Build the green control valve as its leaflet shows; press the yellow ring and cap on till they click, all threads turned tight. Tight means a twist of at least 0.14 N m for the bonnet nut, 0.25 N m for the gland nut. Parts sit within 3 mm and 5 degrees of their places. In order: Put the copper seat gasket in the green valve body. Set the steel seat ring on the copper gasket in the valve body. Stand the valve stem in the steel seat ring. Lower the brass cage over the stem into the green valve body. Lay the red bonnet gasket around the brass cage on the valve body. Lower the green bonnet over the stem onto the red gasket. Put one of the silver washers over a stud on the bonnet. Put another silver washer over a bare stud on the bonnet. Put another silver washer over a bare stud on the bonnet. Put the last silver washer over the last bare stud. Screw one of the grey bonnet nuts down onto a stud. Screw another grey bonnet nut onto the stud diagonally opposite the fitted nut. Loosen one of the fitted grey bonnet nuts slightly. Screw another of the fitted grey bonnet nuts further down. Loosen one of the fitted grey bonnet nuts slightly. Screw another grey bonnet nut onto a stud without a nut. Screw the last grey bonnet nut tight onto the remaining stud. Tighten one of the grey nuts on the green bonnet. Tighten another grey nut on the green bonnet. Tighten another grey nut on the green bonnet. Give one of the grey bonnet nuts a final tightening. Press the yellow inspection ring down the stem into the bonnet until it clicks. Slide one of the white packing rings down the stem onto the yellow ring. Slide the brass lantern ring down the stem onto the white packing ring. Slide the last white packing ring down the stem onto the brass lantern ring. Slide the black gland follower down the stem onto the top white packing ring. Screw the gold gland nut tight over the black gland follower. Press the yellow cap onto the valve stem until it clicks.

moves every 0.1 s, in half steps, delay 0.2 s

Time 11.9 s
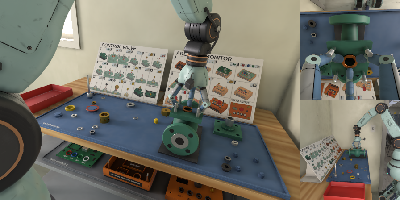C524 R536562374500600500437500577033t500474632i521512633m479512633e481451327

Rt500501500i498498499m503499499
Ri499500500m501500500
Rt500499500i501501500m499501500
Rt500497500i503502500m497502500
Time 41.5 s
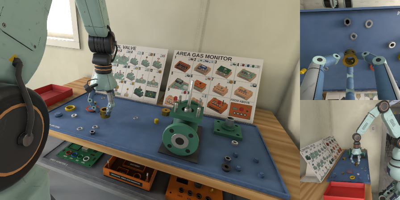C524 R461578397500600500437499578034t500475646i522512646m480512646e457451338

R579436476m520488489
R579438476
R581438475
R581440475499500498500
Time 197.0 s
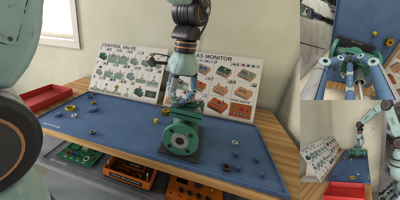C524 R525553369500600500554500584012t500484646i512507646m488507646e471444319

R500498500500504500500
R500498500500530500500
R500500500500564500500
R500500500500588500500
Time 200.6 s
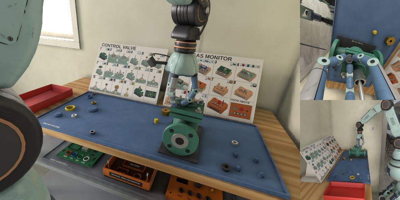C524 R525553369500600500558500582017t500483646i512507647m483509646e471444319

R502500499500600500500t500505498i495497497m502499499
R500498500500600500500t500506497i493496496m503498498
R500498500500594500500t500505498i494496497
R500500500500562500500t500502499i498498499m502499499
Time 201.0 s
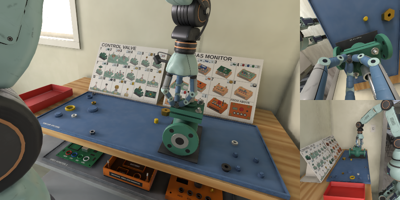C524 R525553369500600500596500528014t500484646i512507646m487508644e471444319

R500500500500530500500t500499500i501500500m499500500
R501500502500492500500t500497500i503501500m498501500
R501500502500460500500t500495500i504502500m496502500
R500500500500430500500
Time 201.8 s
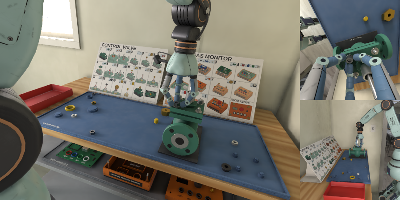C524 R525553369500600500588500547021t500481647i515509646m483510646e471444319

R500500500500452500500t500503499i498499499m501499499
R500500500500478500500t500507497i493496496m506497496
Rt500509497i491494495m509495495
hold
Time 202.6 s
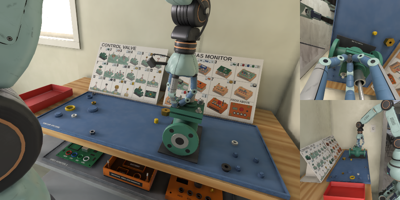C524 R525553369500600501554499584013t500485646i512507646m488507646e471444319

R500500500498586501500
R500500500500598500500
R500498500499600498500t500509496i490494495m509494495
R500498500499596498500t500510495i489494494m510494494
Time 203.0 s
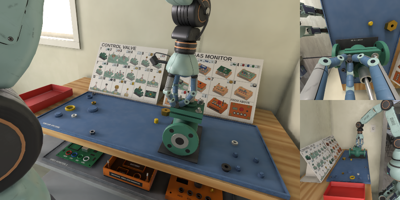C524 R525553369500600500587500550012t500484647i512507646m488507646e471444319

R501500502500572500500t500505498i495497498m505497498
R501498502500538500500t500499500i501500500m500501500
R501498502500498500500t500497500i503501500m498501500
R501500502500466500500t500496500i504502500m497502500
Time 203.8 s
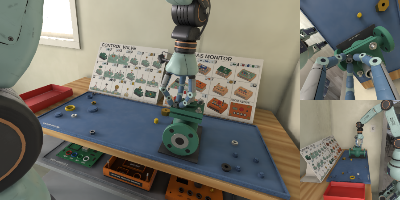C524 R525553369500600500597500525024t500479647i516510646m483510646e471444319

R500500500500416500500t500505500i496497500m504498500
R501500502500446500500t500502499i498499499m502499499
R500500500500496500500t500505497i494496496m507496496
R500500500500550500500t500509496i490494494m510494494
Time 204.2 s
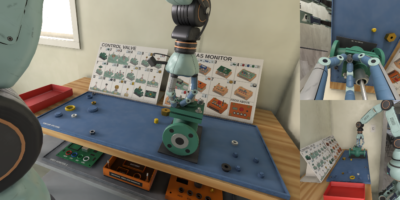C524 R525553369500600500563500577017t500483647i514508647m486508647e471444319

R500500500500584500500t500508496i491495495m508495495
R500500500500600500500
R500498500500600500500t500508496i490495495m509494495
R501498502500596500500t500509496i489494494m510494495
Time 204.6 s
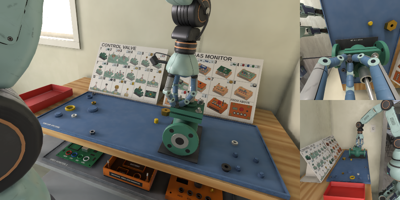C524 R525553369500600500587500550013t500484646i512507646m488507645e471444319

R501500502500570500500t500504498i495497497m505497497
R501500502500536500500t500499500i501500500m500501500
R501500502500498500500t500497500i503501500m498501500
R501500502500466500500t500496500i504502500m497502500
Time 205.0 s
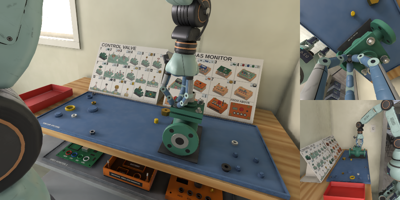C524 R525553369500600501600500492013t500484646i512507645m488507645e471444319

R500500500500436500500t500495500i506503500m495503500
R499500498500410500500t500498501i503502501m497502501
R499500498500398500500t500504500i498499501m502499501
R500500500500396500500i498499501m503498501
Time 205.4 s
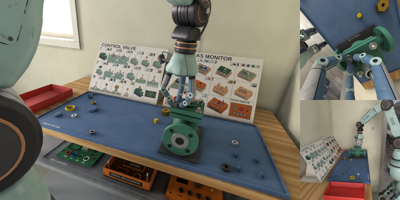C524 R525553369500600500597500525023t500479646i516509645m484510646e471444319

R500500500500418500500t500505500i496498500m504498500
R500500500500448500500t500499500i496497500m505497500
R500500500500498500500t500499500i496497500
R501500502500550500500t500503499i497498498m503498498
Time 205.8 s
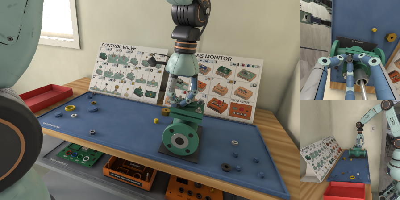C524 R525553369500600500560500580017t500483647i514508647m486508647e471444319

R500500500500584500500t500508497i493496495m507496495
R500500500500598500500t500507497i494498496m506497496
R500500500500598500500t500507497i493497496m507496496
R500498500500596500500i492496496m508495495
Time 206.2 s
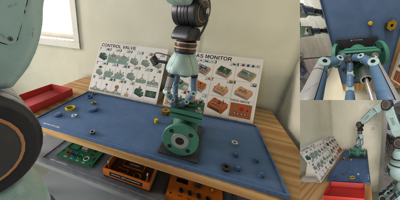C524 R525553369500600500582500557014t500483646i513507646m488507646e471444319

R501498502500572500500t500503499i497498498m504497498
R501500502500536500500t500499500i501500500m499500500
R501500502500498500500t500497500i503501500m498501500
R501500502500466500500t500496500i504502500m497502500
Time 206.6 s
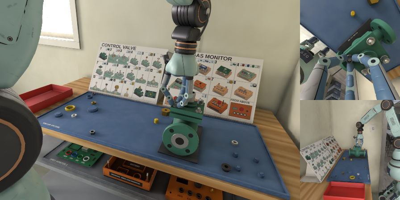C524 R525553369500600500600500492014t500484646i512507646m488507646e471444319

R498500501500436500500t500494500i506503501m494504500
R497500499500412500500t500498500i502502501m497502500
R500500500500398500500t500505500i497499501m503498500
R500500500500396500500t500510500m504498500
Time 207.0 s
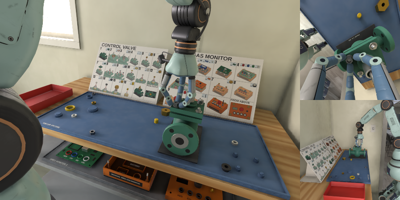C524 R525553369500600500599500516022t500479646i516509646m484509646e471444319

R500500500500416500500t500505500i495498500m504497500
R500500500500446500500t500499500i495497500m504497500
R503500501500474500500t500504498i496498498m503498498
Rt500508496i492495495m507496496
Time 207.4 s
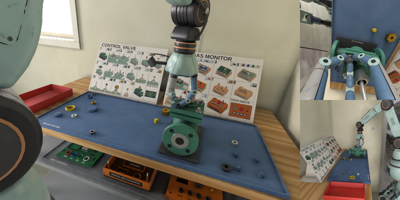C524 R525553369500600500560500580016t500483647i513508647m486508647e471444319

Rt500510496i491495494m508496495
Ri490495494
Rt500508497i491495495
R500498500500522500500
R500498500500558500500t500509496i489494494m508495495
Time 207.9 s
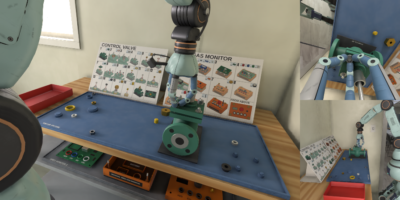C524 R525553369500600500554500584013t500484646i512507646m488507645e471444319

R500500500500586500500t500508496i491495495m507495496
R500498500500600500500
R500498500500600500500t500509496i490494494m509495495
R501498502500596500500t500510495i489493493m510494494
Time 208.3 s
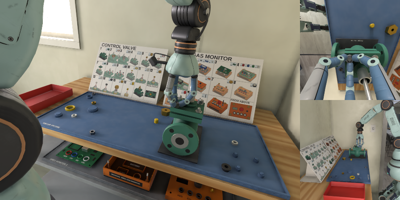C524 R525553369500600500582500558012t500485646i512507646m488507645e471444319

R501498502499570498500t500505498i495497497m505497498
R501498502499536498500t500499500i501500500m499500500
R501498502500498500500t500497500i503501500m498501500
R500500500500466500500t500496500i504502500m497502500
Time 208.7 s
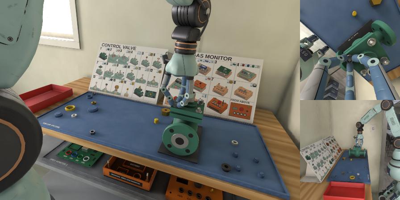C524 R525553369500600500600500494013t500485646i511507646m488507646e471444319

R500500500500436500500t500494500i507504501m495504500
R500500500501412502500t500498500i503502501m497502501
R500500500501398502500t500505500i497498501m503498501
R500502500502394499500t500505500i496497500m503498500
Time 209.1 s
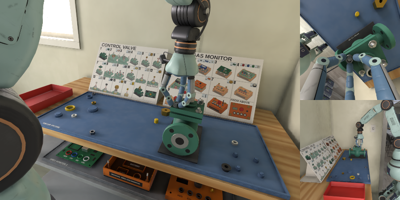C524 R525553369500600500599500516022t500480647i516509646m484509646e471444319

R500500500502416499500t500505500i495497500m505497500
R500500500500448500500t500502499i498499499m502499499
R500500500500498500500t500505498i494496497m506497497
R500500500500550500500t500508496i490494494m510494494
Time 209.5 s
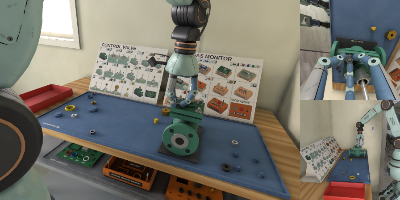C524 R525553369500600500563500578017t500483647i514508647m486508647e471444319

R500500500500582500500i491495495m508495496
R500500500498598501500i491495495m507495496
R500498500498602501500t500508496i490494494m509494495
R501498502500596500500t500509496m510494494
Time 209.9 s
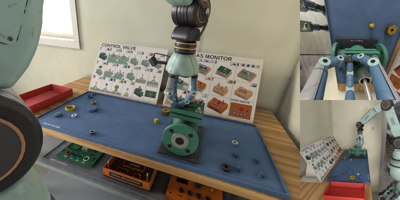C524 R525553369500600500581500558013t500484646i512507646m488507646e471444319

R500498500500570500500t500504498i495497497m505497497
R500498500500536500500t500499500i501500500m500501500
R499498503500498500500t500497500i502501500m498501500
R499500503500466500500t500496500i504502500m496502500
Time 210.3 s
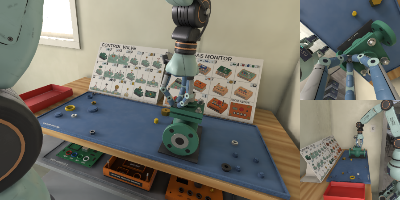C524 R525553369500600500600500495013t500484646i512507646m488507646e471444319

R500500500500436500500t500494500i506504500m494503500
R500500500502412499500t500498500i503502501m497502500
R500500500502400499500t500504500i497498501m503499501
R500500500500396500500t500510501i497498501m503498501
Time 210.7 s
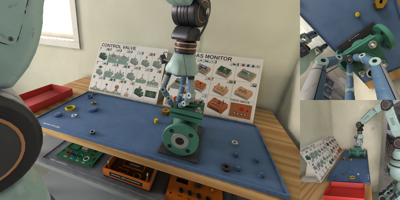C524 R525553369500600500599500517022t500479646i516509646m484509646e471444319

R500500500500416500500t500505500i496497500m504498500
R500500500500448500500t500499500i496497500m505497500
R502500499500496500500t500504498i496498498m504498498
R500500500500550500500t500508496i492495495m508496495
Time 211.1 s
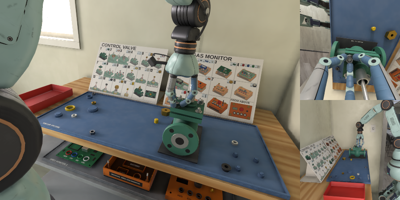C524 R525553369500600500563500577017t500484648i514508647m485508647e471444319

R500500500500584500500t500510496i490495494m508495495
R500500500500598500500m508494495
R501500502500600500500t500509496i489494494m510494495
R501498502498596501500t500510496m511494494
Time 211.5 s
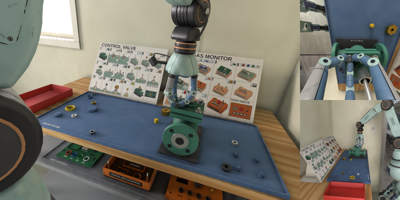C524 R525553369500600500582500558013t500485646i512507646m488507646e471444319

R501498502500572500500t500505498i495497497m505497497
R501500502500536500500t500499500i501500500m500501500
R500500500500498500500t500497500i503501500m498501500
R500500500500466500500t500496500i504502500m497502500
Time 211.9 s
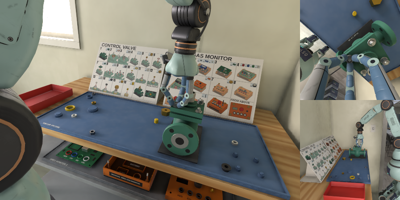C524 R525553369500600500600500494013t500485647i511507646m488507646e471444319

R500500500500436500500t500494500i507504500m494503500
R500500500500412500500t500497500i503502501m497502501
R500500500502398499500t500506500i497498501m503498501
R500500500502394499500t500506499i497498500m504498500
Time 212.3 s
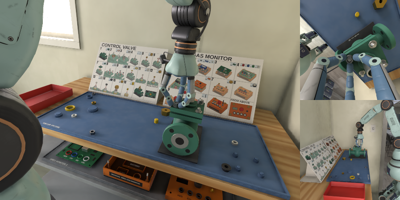C524 R525553369500600500599500516022t500480647i516509646m484509646e471444319

R500500500500416500500t500506500i495497500m505497500
R501500502500448500500t500502499i498499499m502499499
R501500502500474500500t500505498i494497497m506497497
Rt500509495i490494494m510494494
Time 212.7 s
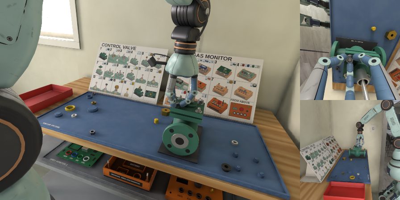C524 R525553369500600500568499574018t500483647i515508647m486508647e471444319

Rt500512494i488493493m512493493
R500500500500500500500
Rt500510495
hold
R502498499500514500500i490493494
